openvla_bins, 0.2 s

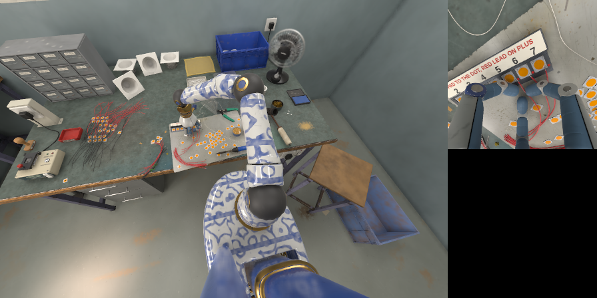R -189 -103 878, -1 49 87, 68 64 -36, 14, tips 0 -15 133, 13 8 133, -13 7 132. Base. Camera 1481, 0 -49 -87

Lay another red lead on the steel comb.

128 125 124 128 128 128 25 128 128 128 128 128 128 128 128 128 128 128 128
